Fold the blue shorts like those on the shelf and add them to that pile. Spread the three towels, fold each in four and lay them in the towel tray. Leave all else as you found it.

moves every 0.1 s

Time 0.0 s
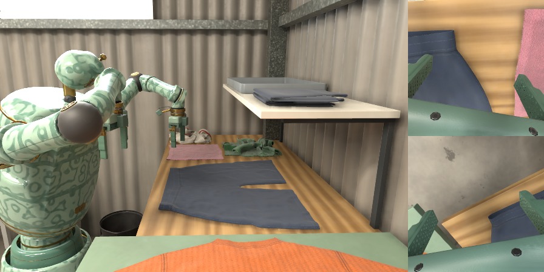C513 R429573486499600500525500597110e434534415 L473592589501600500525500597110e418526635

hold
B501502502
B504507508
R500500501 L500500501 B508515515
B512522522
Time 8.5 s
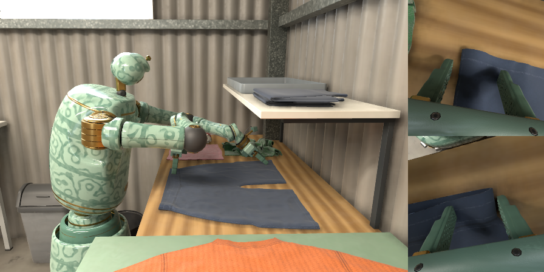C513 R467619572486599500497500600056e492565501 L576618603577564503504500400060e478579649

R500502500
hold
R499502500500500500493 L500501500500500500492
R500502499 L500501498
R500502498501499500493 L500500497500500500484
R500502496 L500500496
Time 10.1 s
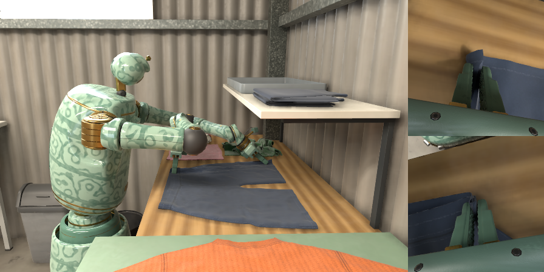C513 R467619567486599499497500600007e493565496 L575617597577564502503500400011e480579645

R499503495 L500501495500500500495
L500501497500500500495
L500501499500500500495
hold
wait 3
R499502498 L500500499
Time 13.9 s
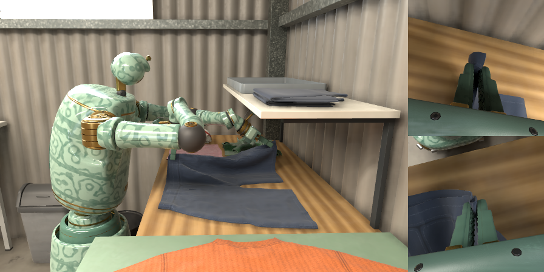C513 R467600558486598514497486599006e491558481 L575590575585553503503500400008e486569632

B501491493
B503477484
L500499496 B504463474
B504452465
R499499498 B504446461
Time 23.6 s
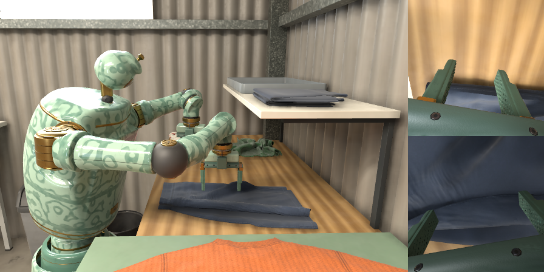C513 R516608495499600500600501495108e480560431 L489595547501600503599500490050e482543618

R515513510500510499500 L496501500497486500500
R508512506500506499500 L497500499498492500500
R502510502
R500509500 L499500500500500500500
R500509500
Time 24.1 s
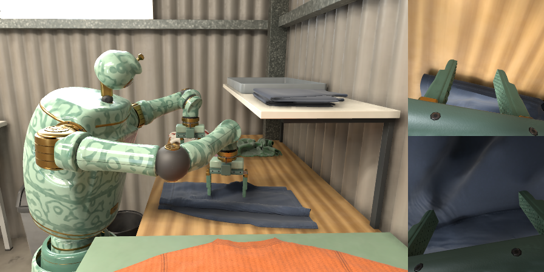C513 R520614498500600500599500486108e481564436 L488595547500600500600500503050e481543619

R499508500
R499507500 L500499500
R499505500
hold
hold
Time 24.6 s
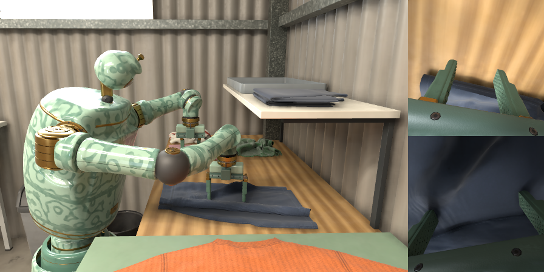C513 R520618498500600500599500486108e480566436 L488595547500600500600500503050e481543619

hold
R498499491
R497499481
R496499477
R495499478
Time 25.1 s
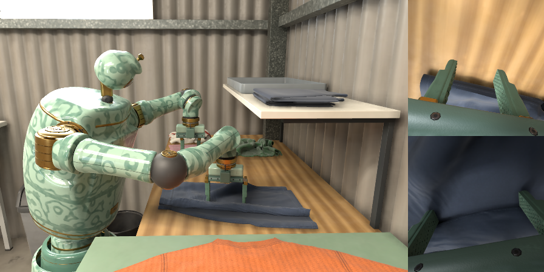C513 R519617490501600500599499486108e479566430 L488595547500600500600500503050e481543619

R496499479
R496500478
R496500478
R496499478e493503482
R496499479
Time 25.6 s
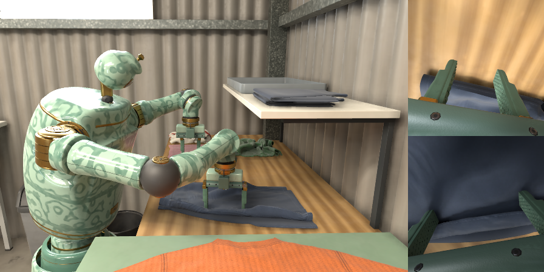C513 R517617478501600500599499486108e476567419 L488595547500600500600500503050e481544619

R496500479
R496499478
R496499480
R497500488
hold
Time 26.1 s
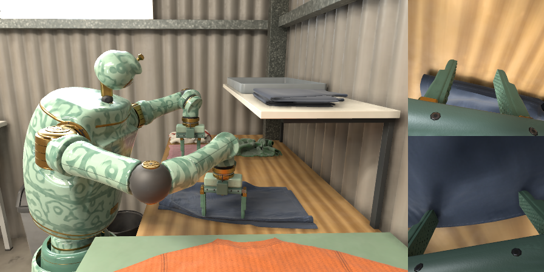C513 R516618469501600500599499486108e472567410 L488595547500600500600500503050e481544619

hold
hold
R497487496500500500496
R492476494501501500490
R477477496503501500490
R463484500504501500474
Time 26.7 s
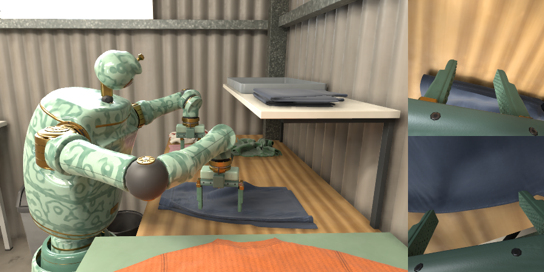C513 R513611467501600501599500485108e470563406 L488595547500600500600500503050e481543619

R457487502505501499500
R455487502506501499484e483509479
R455487502506501500500e483510481
R455488502506501500488
R455487502506501500500
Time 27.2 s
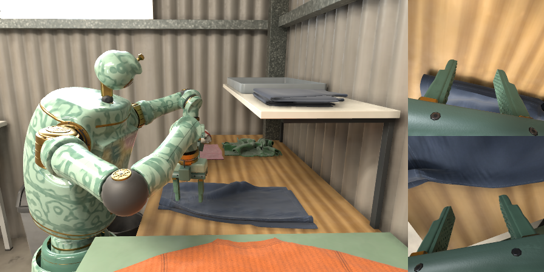C513 R490604467503599511599499483060e460567394 L488595547500600500600500503050e481544619

R458488502505501500500
R473493501
R490498501501500501500
hold
hold
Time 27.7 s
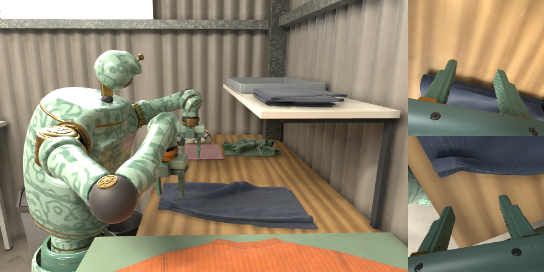C513 R476600468503599517598500482059e457568391 L488595547500600500600500503050e481544619

B500500501
R500499500 B499496511
B498490528
B498485544
B498483553
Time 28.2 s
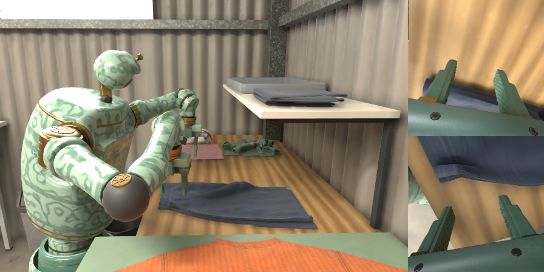C513 R478600471502599517599500490059e465568394 L484595552500600500599500510050e471543623

B497483552
B497486542
B498491526
hold
hold
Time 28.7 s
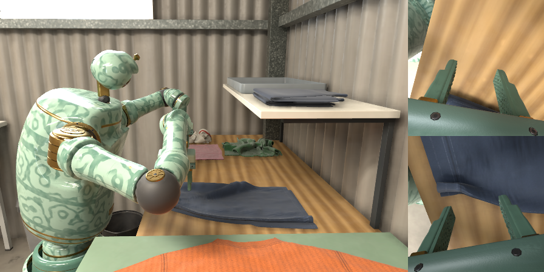C513 R480600479499599517600500503059e477568400 L476595559500600500597500523050e454544628

hold
hold
R492505509499500499485 L496502489498504499500
R485511517499500498470 L494504478496507498503
R482513520499500497500 L493505475496509497500
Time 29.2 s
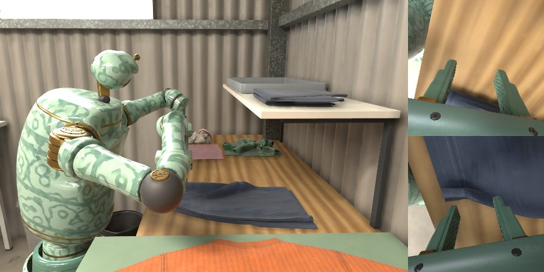C513 R477603482501599516600499503031e480569404 L475596554501600497598499518053e457544626

R482512520499500498483 L493505474496509497500
R482512520499500498500 L493505474495509497500
R483513519499500498500 L493505475495508497500
R489515513498500498500 L494506480494505497500
R496516507498500499500 L496507486494502497503
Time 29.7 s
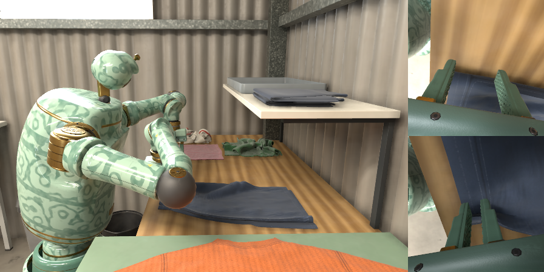C513 R468610492505599513600495503014e485573417 L472599540506599488600494503053e465547619

R500517504498500500500 L498506491494501498500
R500516503 L500504494496500499500
R499510501499500500500 L500502497498500500500
L499500499499500500500
hold
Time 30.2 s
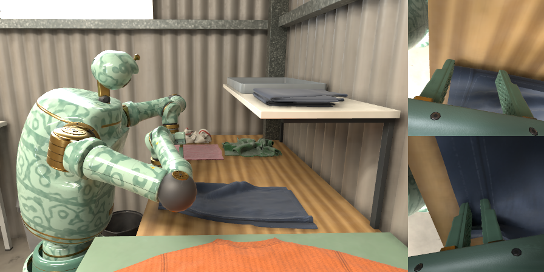C513 R468617493505599510600495503014e485576419 L472601537508598482600492503056e465550620

hold
R500499492498500501500 L499504494501500500500
R500499485496500501500 L498508487502500501500
R500500482496500501500 L498509484502500501500
R499500482496500502500 L498508485502500501500
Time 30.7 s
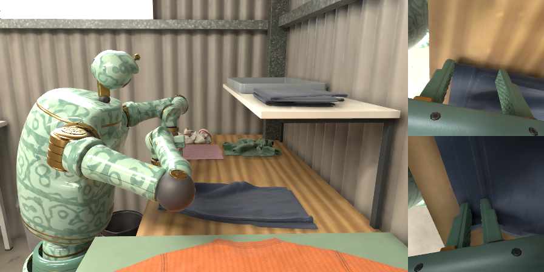C513 R469617488504600506600496503014e484574415 L471604533507598484600493503056e470551614

R499500482495500502500 L498508486502500501500
R500499483495500501508 L498508486501499501500
R500495490 L498508487499499500500
R500491497499500500508e500497500 L499507489497500499500
R501490501500500499500 L499506491497501499500
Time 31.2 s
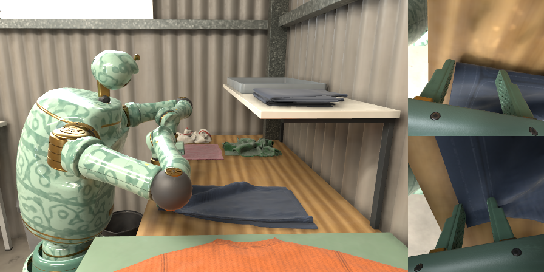C513 R469615481502600500600498503030e483571411 L471609526506599484600494504056e476553606

R501491502500500498513 L499506491497501499500
R501494505502500498500 L499505491497500498500
R501498509504500497513 L499504492497500498500
R501500510505499496500 L499504492497500499500
R501501509504499497500 L499503493498500499500
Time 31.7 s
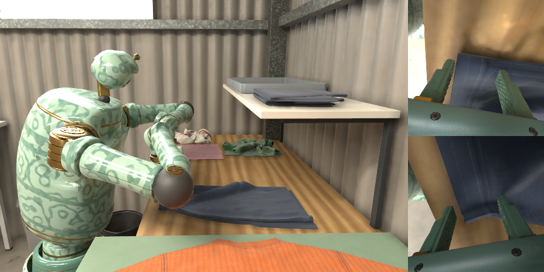C513 R470613485507600505600493504056e484571412 L470612521509597479600492503056e478557604

R500500505503500498500 L499501496
hold
R499500500500500500500
L500500500
L500501500
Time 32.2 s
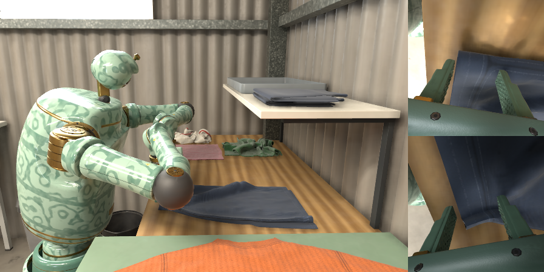C513 R470613486508599508600491504056e484571413 L470613520509597478600491503056e478558603

R500504500 L499504498
R500509499 L497508497
R500511499 L497511496
R500510500 L497511496
R500509500 L498509498
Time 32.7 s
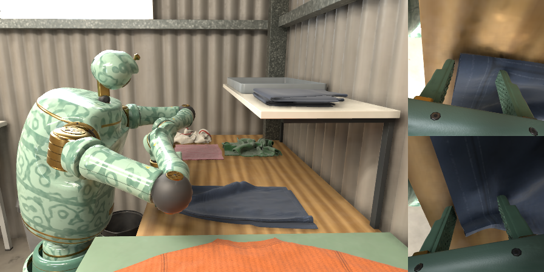C513 R470617486508599507600491504056e483574412 L470617518509597478600491503056e479561601

R499507499 L499507500
R499504499 L500504500
hold
hold
R501503500500500500493 L501502500500500500493
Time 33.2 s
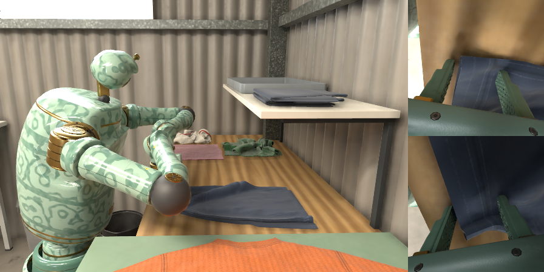C513 R470619486508599508600492503055e483575412 L469619518510597478600491503056e479563601

R503503500500500500490 L503502500499500500486
R504503500500500499494 L505502500
R505503500500500499490 L503502500500500501493
R505503500 L504502500
R505503500500500499493 L504502500500500501493
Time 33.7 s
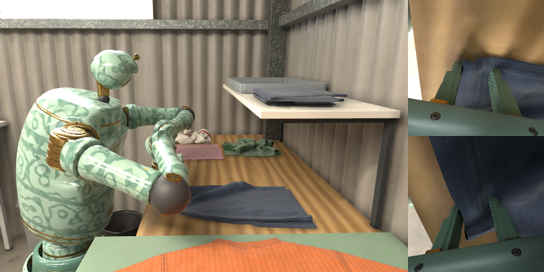C513 R471619486508599507600492503036e482575411 L471619518510597478600491503036e479563602

R506502500 L505502500
R505502500500500500493 L504502500500500501494
R505503500 L504503500
R504503500500500500493 L504503500500500500492
R504502499 L505503500
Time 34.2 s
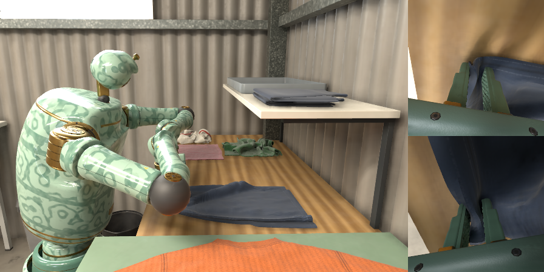C513 R474619486509599508600491503017e482574411 L473618518510597478600491503018e478563602

R504503499500500500491 L505503501501500501491
R505503500500500500491 L505503501501500501491
R504503500500500501494 L505504501500500500494
R503504500500500501495 L504504501500499500494
hold
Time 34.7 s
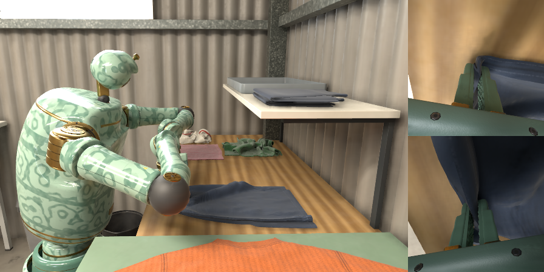C513 R475619486508599508600491503008e482574410 L475618518509597477600491503008e478563603

hold
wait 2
R504494500500500499500 L503496501501500499500
R506484500500500498500 L505488501502500498500
R506479500501500498500 L505482501502500498500e502486497
R505477500501500497500 L504478501502500498500
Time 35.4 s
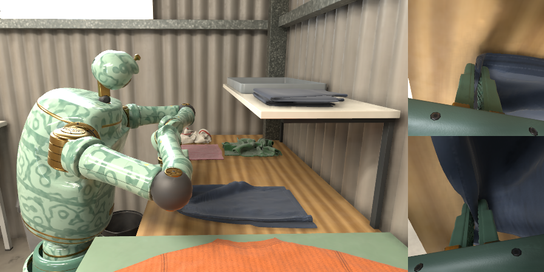C513 R477614486510599508599490503008e483570410 L477615518511597479599489503007e479559602

R508477500500500497500 L507478501501500497500
R511477500500500496500 L511478500500500496500
R512477500500500495500 L512477501500500495500
R512477500500500495500e502486501 L512477501501500495500
R512477500500500495500 L512478500501500495500
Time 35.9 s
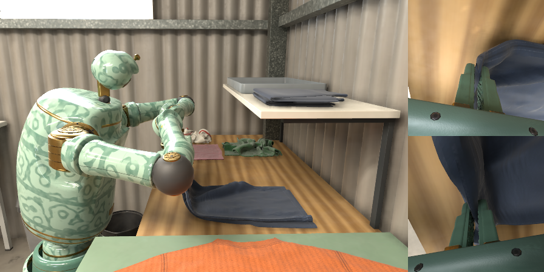C513 R483601486518598510598481503008e484562411 L482601519518596480598482503007e478549602

R513478500500500495500 L513478500500500495500
R517478500500500494500 L516479501500500494500
R520479500500500492500 L520480501501500492500
R522480499500500491500 L522480500501500491500
R522480499500500491500 L522481500500500491500
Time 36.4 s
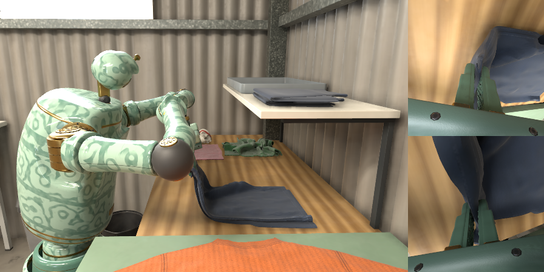C513 R493589487530595510595469503008e484553410 L492589519530593480595470503006e477542602

R522480500500500492500 L522481500500500491500
R520481500500500492500 L521482500500500492500
R512488499 L513488500500500495500
R504496499500500498500
hold
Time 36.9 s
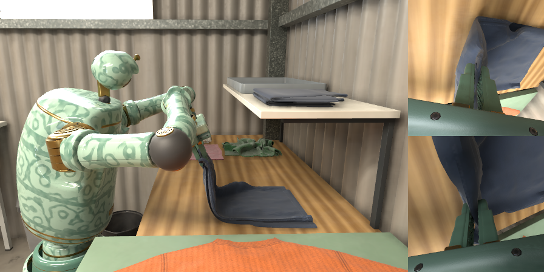C513 R502582487539591510592460503008e483548410 L501582519540589480591460503006e477540602

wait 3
R499499500
hold
hold
R508498500500500497500 L508497500501499497500
R521495500501500493500 L521494500501499493500
R530492499502499491500 L530493500501500491500
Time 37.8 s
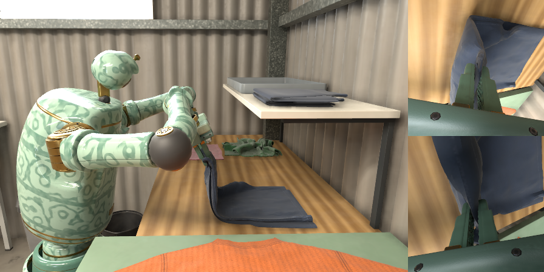C513 R506581487544589511590456503008e483548409 L505581519544588481589455503006e477540601

R532491499501499491500 L532492500501500491500
R531491499501499490500e500505499 L532491500501500491500
R531491500501499490500 L531492500501500490500
R530496499501500491500e499503498 L530496500501499490500
R529503500501500492500e499500498 L529502500500499491500e504517497
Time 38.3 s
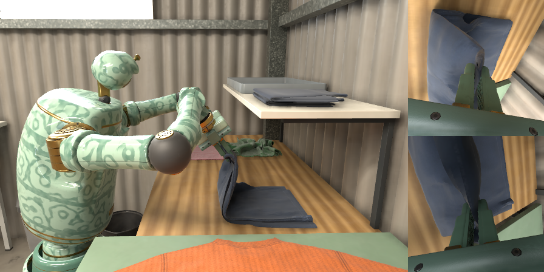C513 R524578487558581514581442503007e483549409 L523578519558580483581441502006e479544599

R528506500501500492500e500503499 L528507500500500492500
R528508500500500492500e500502499 L529509500500500493500
R527508499500500492500e500502500 L529507500500500493500
R526507500500499493500 L527506500500500492500
R527508500500500493500e502506502 L527508500500500492500
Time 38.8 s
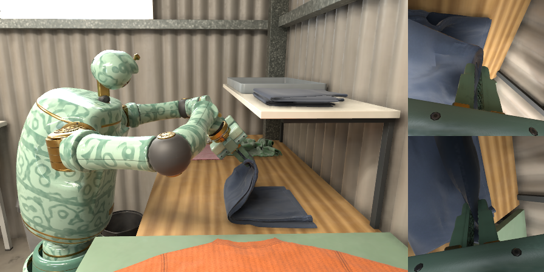C513 R539582487568572515573431503007e483551409 L538582519568571483573431502006e481554597

R528508500500500492500e502502503 L528508501500500492500
R526508500500500493500 L526509501500500493500
R523511499500500495500 L524511500500500495500
R522513499500500496500 L523513499500500496500
R522514499500500496500 L522514500500500496500
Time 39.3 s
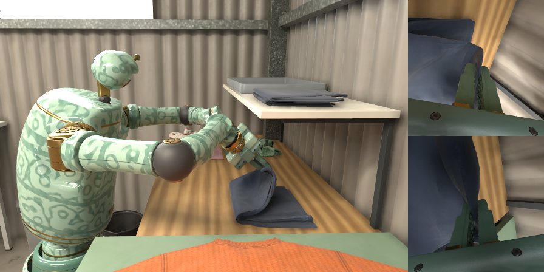C513 R554588487575565515565424502007e485555412 L553588519575564483565424502006e482561595

R522514500500500496500 L522514500500500495500
R522514500500500496500 L522513500500500495500
R521514499500500496500 L522514500500500496500
R521514499500500496500 L522513500500500496500
R521515500500500496500 L521514500500500496500
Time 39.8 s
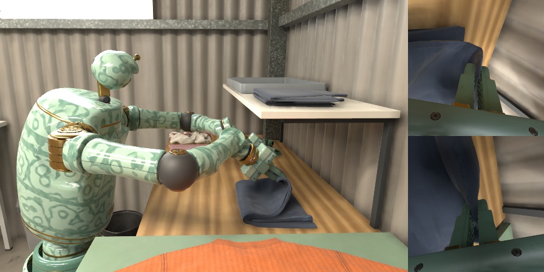C513 R566596487579560515560420502007e486562416 L565596519579559483560420501006e483568590

R520517500500500497500 L520516501
R519517500500500498500 L519518501500499498500
R518518500500500498500 L519518501500499498500e502507489
R518518499500500498500 L519518500500500498500e502506488
R519518500500500498500 L519517500500500497500e501507487
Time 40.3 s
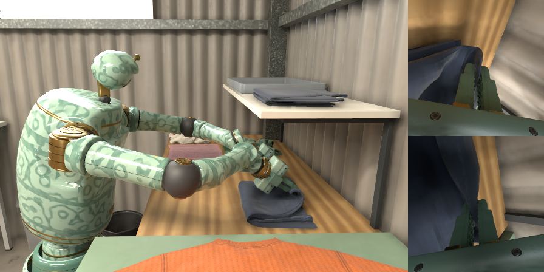C513 R577606488581557515557418502007e488569422 L576606520581556484557418501006e485572584

R513513500500500498500 L514513501
R505505500 L506505501
hold
hold
hold
hold
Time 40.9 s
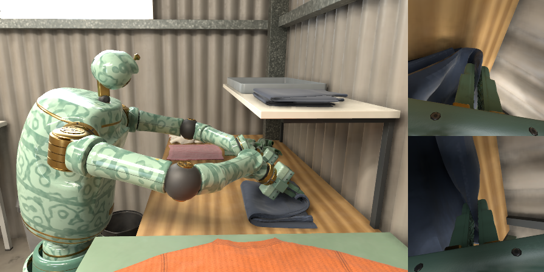C513 R581609488582556515556417502007e488572425 L580609520582555484556417501007e485573581

hold
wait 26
R501498500500500499504 L501499501500500499506
R502497500500500499516 L502498500500500499518
R502497500500500499500e501496500 L502497500500500499500
R502497500500500498510e501496500 L502497499500500499510
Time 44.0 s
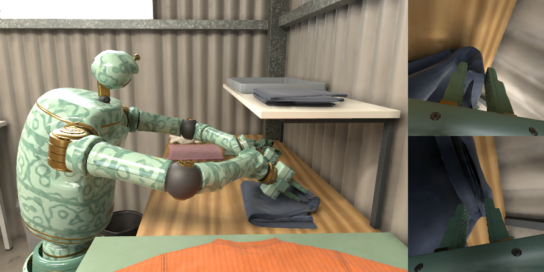C513 R582609488582555515555417502033e488571425 L581609520582554484555417501035e485573581

R505497500501499498500 L505497500499500498500
R507497500501499499510 L507496500499501498510
R507497500501499499500 L507497500
R508497500 L508497499499501499500
R509498500501499499500 L509498500499501498500
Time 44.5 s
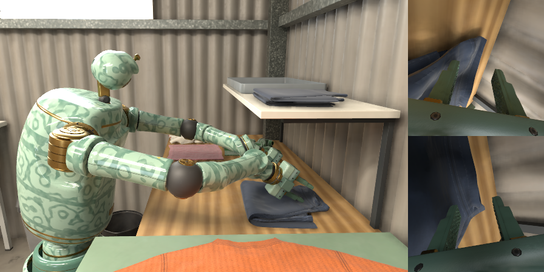C513 R586608488583553517553415501043e489571427 L585608520584552482553415502044e485573579

R510499501501498498500 L510498501
R510500501501498498500 L510499500500501499500
R510500499501498499500 L511499499499501499500
R510499499501498499500 L511500500499501499500
R510499500501498499500 L510500500499501498500
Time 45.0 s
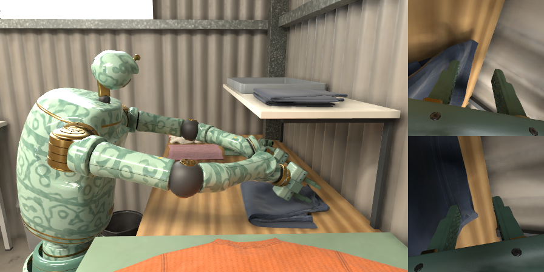C513 R592608488584550521551414502043e489572430 L591608520584550480551414502044e486573574

R510500501501498499500 L510499500
R510499501501498499500 L510499500500501499500
R506499500501499499500 L506499500500501499500
hold
hold
hold
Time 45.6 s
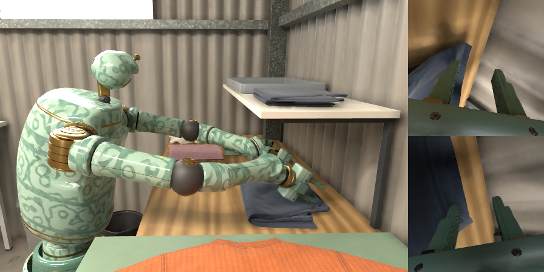C513 R596608488584549524550414501043e490573434 L595608520585549479550413501044e487572570

R492492498500500502503 L491492500500499502503
R484486495499501504507 L483486500500499504506
R481482493499501504500 L480482500501499504500
R480485493499501505504 L479484499501499505504
R473489491499502508500 L473489499501499508500e499487517
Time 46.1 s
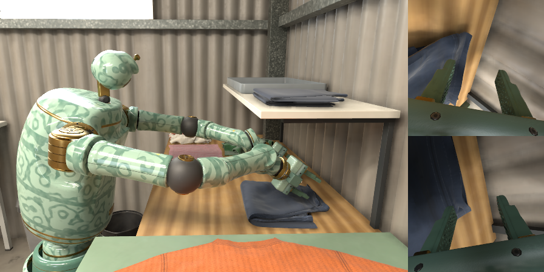C513 R588602486581555522556417502054e489568425 L587602520582554481555417502054e486569577

R465492489498502511505 L466492499501499511505
R462493488498502512500 L461493499501499513500
R462495488498502513504 L461494499501499513505
R462495488498502513500 L461494499502498513500
R462494488498503513503 L462494499502498513500
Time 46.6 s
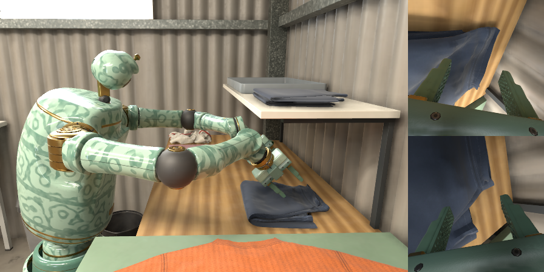C513 R569598479568571517572431503063e485558413 L568599519569571484572431502064e485563586

R466499489497502514500 L467499498501499514500
R472505491497501515503 L474504498501499515505
R474508491498501515500 L477507498501500515500
R474507491498501515503 L476507498501500515504
R474506491497501515500 L476506499501499515500
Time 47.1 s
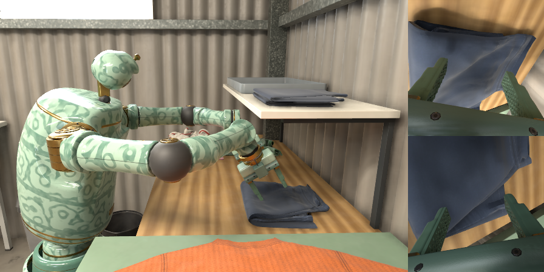C513 R553601473548587511588452504072e483553408 L553601518548587486588452502073e485559586

R474506491497502515503 L477506499501499515500
R474506491498502514500 L477506499501500514500
R476506492498501513500 L478505499501500513500
R485503495499500509500 L486503499500500508500
L495501500500500503503
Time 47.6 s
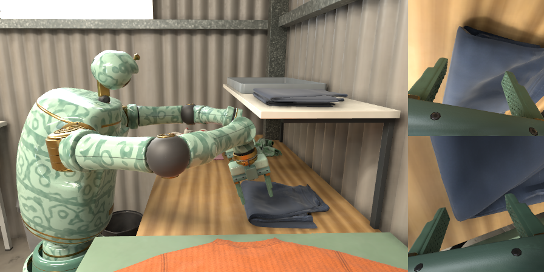C513 R541604469526596507596474503075e482550407 L542604517527595487596473503073e486557584

hold
R499499500
R499499500
hold
hold
R501508500499502502500 L501507501502501502500
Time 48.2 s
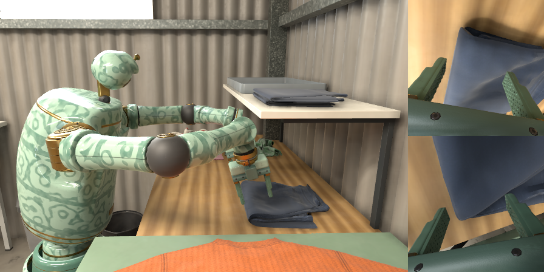C513 R541604469525597507597475503075e482550407 L542604518526596487597474503076e486557584

R502517500499503504500 L503516501504502504500
R503520500499504504500 L505520501504502505500
R503518500499504504500 L504518501504502504500
R501513500 L501514502
R500510500 L500510501
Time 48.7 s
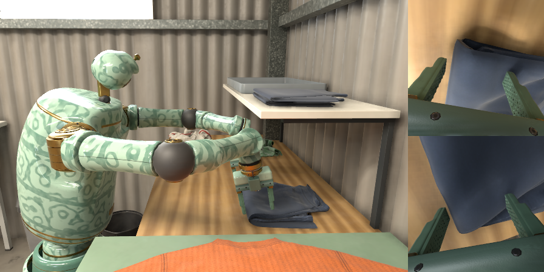C513 R542614469519598504598481498075e485554411 L544614518519598493598481498076e487561579

R499508500 L500508500500500500500
R499508500 L499507500
R499508500 L499507500
R499507500 L499507500
R500504500 L500505500
